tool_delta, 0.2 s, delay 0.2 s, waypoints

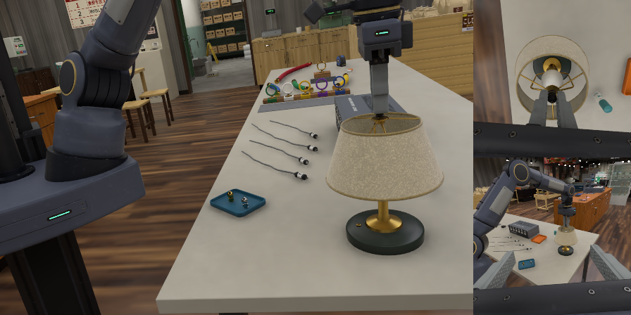R -377 -46 418, 88 17 44, 45 -5 -89, 110. L 195 153 593, 0 100 0, 21 0 98, 12. Camera 1141, -5 33 94, 99 15 0

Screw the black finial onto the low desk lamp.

R500500500500500500500 L501501500500500604488
